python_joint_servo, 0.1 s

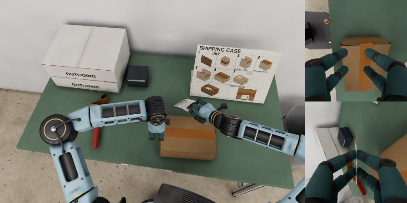R joints 115 51 -123 120 -130 26 59, 546 -75 221, 63 53 -58, -45 -35 -82, 0, tips 18 -5 130, 19 5 130, -19 4 131, -19 -5 130. L joints 113 35 -99 113 -76 84 76, 415 77 236, 7 -2 -100, 100 0 7, 28, tips 19 22 131, 19 -22 131, -19 -23 131, -19 22 131. Torso joints 650. Base. Camera 72 50 1062, 50 6 -86, 8 -100 -2
right.servo_j([2.003, 0.896, -2.150, 2.095, -2.268, 0.454, 1.025])
right.gripper.move(0.000)
right.move_thumb(0.018, -0.005, 0.130)
right.move_index(0.019, 0.005, 0.130)
right.move_middle(-0.019, 0.004, 0.131)
right.move_ring(-0.019, -0.005, 0.130)
left.servo_j([1.964, 0.614, -1.735, 1.970, -1.320, 1.468, 1.323])
left.gripper.move(0.028)
left.move_thumb(0.019, 0.022, 0.131)
left.move_index(0.019, -0.022, 0.131)
left.move_middle(-0.019, -0.023, 0.131)
left.move_ring(-0.019, 0.022, 0.131)
torso.move(0.650)
base.move(0.000, 0.000, 0.000)

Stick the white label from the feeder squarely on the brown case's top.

right.servo_j([2.191, 0.937, -2.389, 2.113, -1.777, 0.165, 0.465])
right.move_thumb(0.018, 0.020, 0.114)
right.move_index(0.019, -0.028, 0.103)
right.move_middle(-0.019, -0.032, 0.101)
right.move_ring(-0.019, 0.029, 0.102)
left.servo_j([1.915, 0.490, -1.752, 1.867, -1.304, 1.461, 1.342])
